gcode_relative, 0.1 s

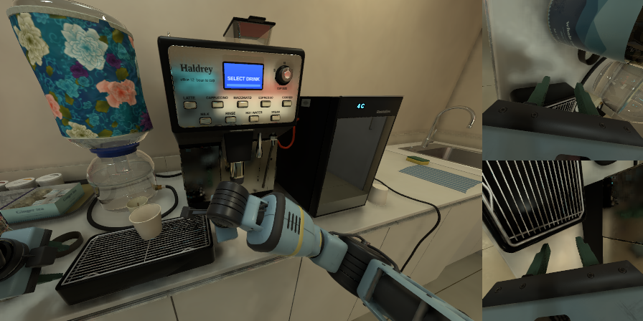R 591 -79 69, 61 1 -79, 79 1 61, 50. L 589 313 65, 60 1 -80, 80 1 60, 49. Base. Head -17 22. Camera 208 -27 434, 88 -27 -38, -30 -96 0

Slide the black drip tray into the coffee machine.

T1 G91 G1 X4.8 Y2.9 Z-6.6
T2 G91 G1 X3.9 Y-4.2 Z-6.4
